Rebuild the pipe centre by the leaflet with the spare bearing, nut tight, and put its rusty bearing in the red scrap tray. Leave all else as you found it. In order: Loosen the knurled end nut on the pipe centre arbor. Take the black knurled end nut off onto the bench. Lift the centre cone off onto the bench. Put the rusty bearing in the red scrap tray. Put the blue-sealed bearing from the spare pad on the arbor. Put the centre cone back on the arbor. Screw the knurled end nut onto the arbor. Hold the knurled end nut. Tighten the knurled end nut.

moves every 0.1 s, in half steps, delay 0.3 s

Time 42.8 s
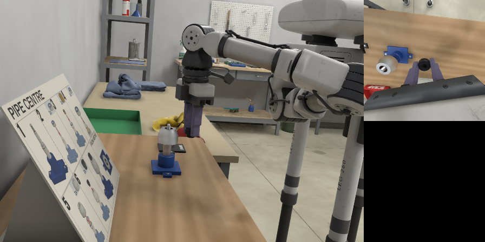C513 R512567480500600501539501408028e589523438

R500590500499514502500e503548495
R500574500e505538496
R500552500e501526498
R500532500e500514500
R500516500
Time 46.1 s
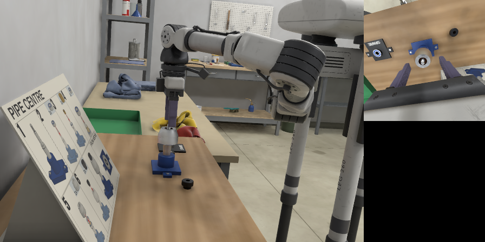C513 R497567509501600499515499401073e559514444

R500508500
hold
hold
R500500500500500500460
R500500500500500500460
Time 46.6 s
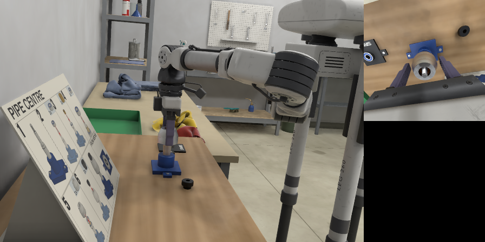C513 R497579509500600500515500401073e558519443

R500500500500500500460
hold
R500498500500500500460
R500498500500500500490
R500496500500500500490
R500478500502500501490
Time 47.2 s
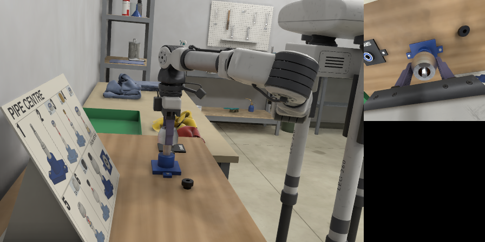C513 R497579509500600500515500401058e558519443

R500454500
R502430501
R501416496e513462509
R497422469
R493442435
R490470408
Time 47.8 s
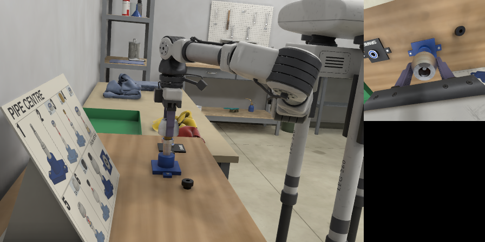C513 R497571509500600500515501401058e559517443

R487492394e547522481
R488518393e544528482
R490540401e537536482
R490570426e524544482
R492594451e516550484
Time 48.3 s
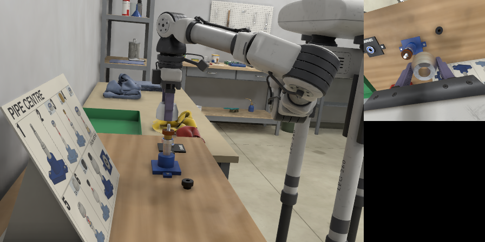C513 R495559492500600501515501401058e568516441

R496608478e506554487
R499610494e502554489
R500602500e497546493
R500588500
R502562501
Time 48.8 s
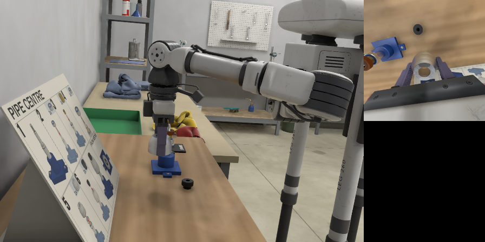C513 R493578474500600500515500401058e574528437

R501538503
R499516502
R500502500
hold
hold
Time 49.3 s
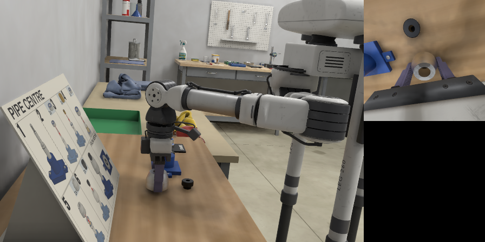C513 R493599475500600500515500401058e574539435

R500504500500500500512
hold
hold
hold
hold
hold
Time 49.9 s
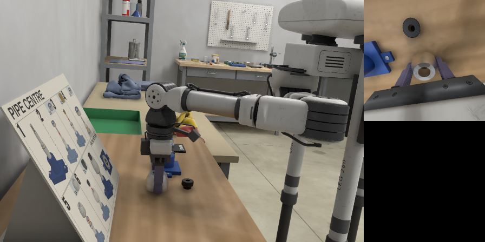C513 R493599475500600500515500401057e574539435

hold
hold
R500480500
R502456501
R500424500e498458506
R501402503e499444509
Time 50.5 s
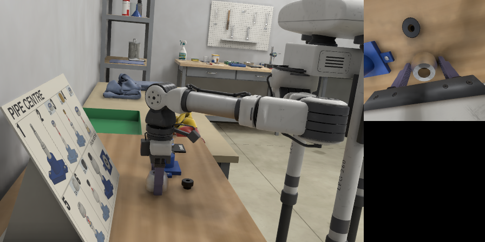C513 R493600475500600500515500401069e574539435

R502390508e498442511
R503394517e495448511
R505408542e487452513
R509426569e474454516
R510454592e467462516
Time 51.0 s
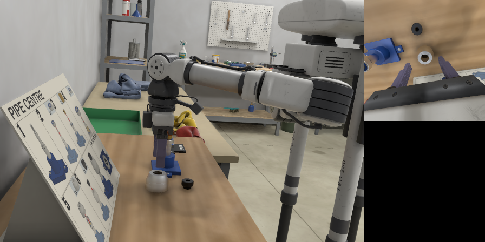C513 R493579475500600500515500401069e574528437

R512478603e456470518
R512496607e450474519
R511506602e449478521
R508526571e462494513
R505542535e479510503
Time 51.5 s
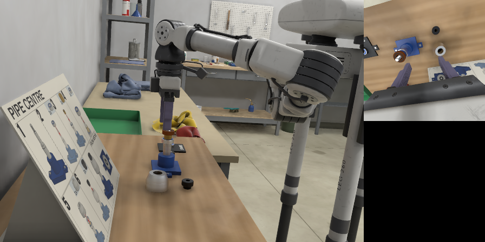C513 R495563494500600499515499401069e567517441

R502546511e491518496
R499538502e496516495
R500522500
hold
hold
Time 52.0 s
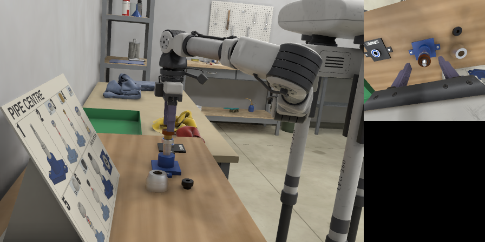C513 R497570509500600500515500401069e559516444

R498500499
R498500499500500500460
R500500500500500500460
R500500500500500500460
hold
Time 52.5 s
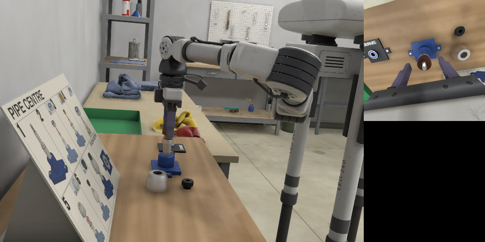C513 R497573509500600500515500401069e559517443

R500500500500500500460
R500500500500500500460
R500500500500500500490
R500500500500500500490
R500496500500500500490
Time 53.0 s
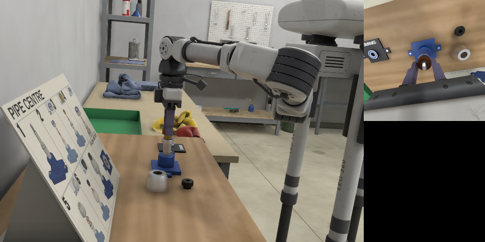C513 R497573509500600500515500401034e559518443

R500482500
R499462502
R493440503
R482430509
R450450519e455470530
R418478531e427478540
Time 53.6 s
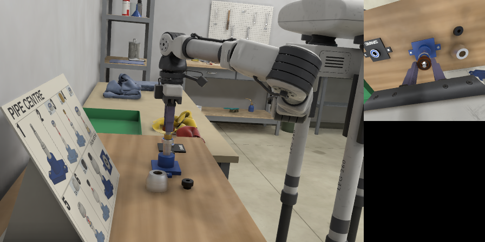C513 R497569509500600500515500401034e559516444

R402500537e414492545
R401512539e414502548
R402522537e419510549
R405530537e423514549
R406538535e425522550
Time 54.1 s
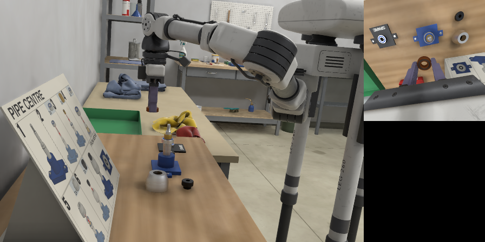C513 R481559515501600500515500401034e545511452

R408542536e428528553
R408544536e430530556
R409544535e435532560
R409544535e436534565
R409544535502500501500e440534570
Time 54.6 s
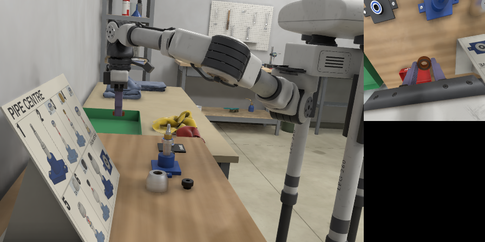C513 R456567524501600500515500401034e524515465

R409544535
R413544532
R432536526
R454524517
R476512508
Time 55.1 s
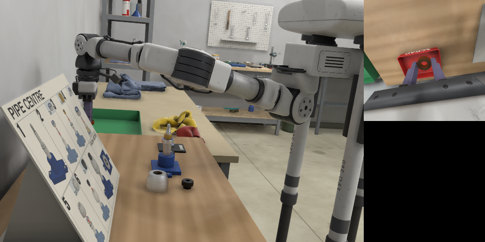C513 R432577533501600501515500401034e507524483

hold
hold
hold
R505518496
R509538494e504510483
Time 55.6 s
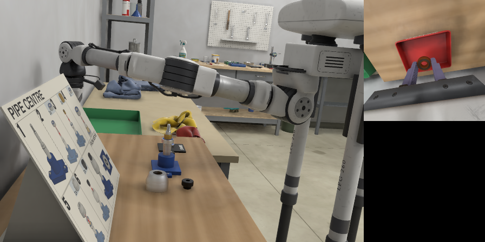C513 R421583537500600500515500401034e501529495

R509558494
R504564498
R502554501
R500536500
R501516498
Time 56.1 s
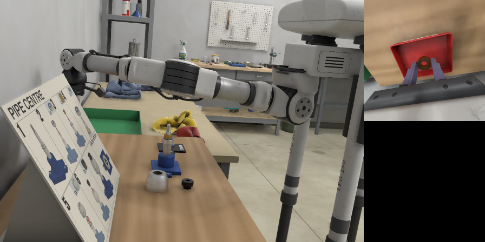C513 R423590536500600500515500401034e502532492

R501506498
R500502500
hold
R500502500500500500513
hold
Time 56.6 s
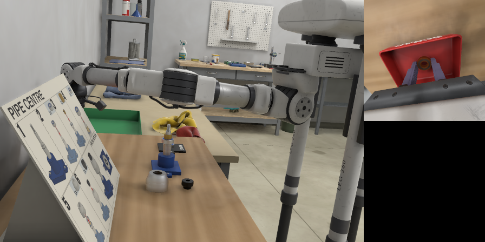C513 R423598536500600500515500401034e501536491

hold
hold
hold
hold
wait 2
R500480500500500500503
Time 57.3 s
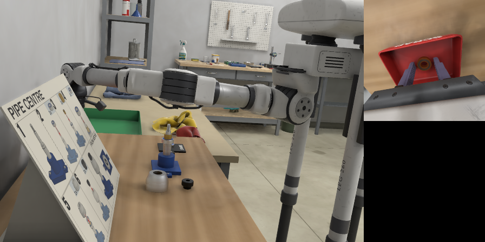C513 R423598536500600500515500401047e501536491

R500458500e502472504
R502426501
R511410505
R541422514
R572450522e528460459
R593476527e532468449
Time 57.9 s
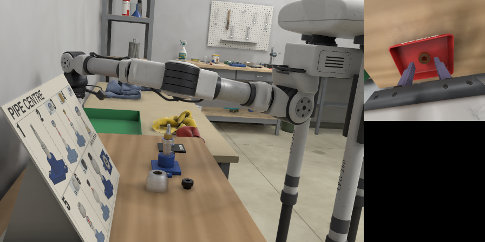C513 R423587537499600500515500401050e502531491

R602492531e533472452
R606500533
R606502533
R606502533499500497500e526484469
R606500533e523480477
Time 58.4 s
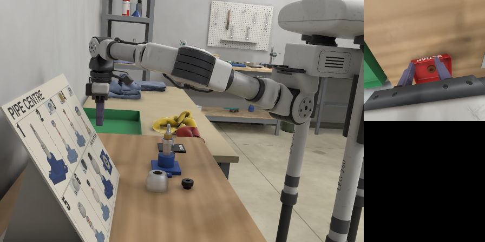C513 R444578543499600500515500401050e509522481

R606500533e522478481
R606502533e512502482
R604502532500500500500e504520483
R603506534
R595524531
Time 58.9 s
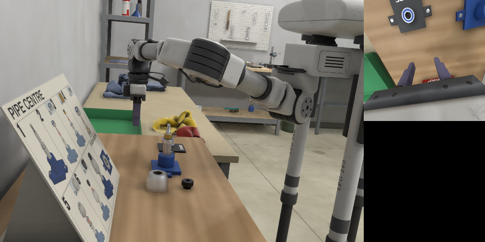C513 R472578552500600500515500401050e516517474

R581542526
R551550518
R523546509e492514504
R506528502
R502510501
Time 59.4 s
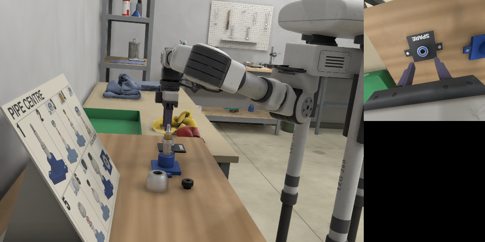C513 R496584560499600500515500401050e516520471

hold
hold
R500518500
R503534499
R503542499
R502538501
